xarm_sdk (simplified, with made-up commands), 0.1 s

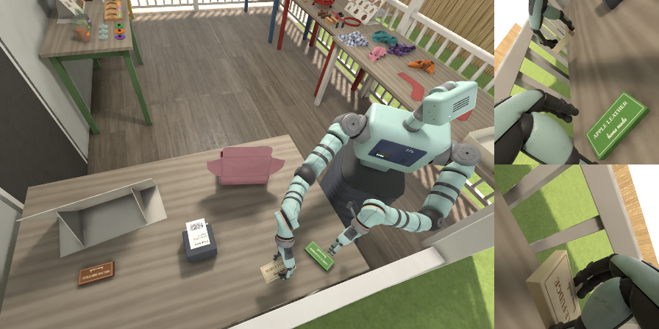R 712 -345 927, 21 -23 -95, 73 68 0, 47, tips 14 7 105, 19 70 106, 3 64 104. L 539 -145 909, 1 4 -100, -87 50 2, 78, tips 13 6 105, 18 -85 106, 4 -85 106. Base. Camera 1000 -438 1839, -59 -15 -79, -34 94 7
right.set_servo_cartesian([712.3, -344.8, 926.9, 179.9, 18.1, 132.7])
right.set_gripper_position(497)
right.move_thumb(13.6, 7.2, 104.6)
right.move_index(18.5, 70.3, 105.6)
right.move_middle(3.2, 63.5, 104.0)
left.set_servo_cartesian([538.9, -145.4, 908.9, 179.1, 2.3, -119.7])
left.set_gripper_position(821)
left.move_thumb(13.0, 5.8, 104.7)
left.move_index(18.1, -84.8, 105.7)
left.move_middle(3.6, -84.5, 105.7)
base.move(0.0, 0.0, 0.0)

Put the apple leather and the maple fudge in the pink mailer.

right.set_servo_cartesian([712.3, -344.9, 927.1, 179.9, 18.1, 132.8])
right.set_gripper_position(342)
right.move_thumb(15.2, 22.3, 103.5)
right.move_index(17.6, 56.3, 104.1)
right.move_middle(3.2, 63.9, 103.9)
left.set_servo_cartesian([561.0, -175.1, 887.6, 180.0, 1.9, -119.6])
left.set_gripper_position(825)
left.move_thumb(13.1, 5.8, 104.7)
left.move_index(18.1, -85.3, 105.7)
left.move_middle(3.5, -84.8, 105.7)
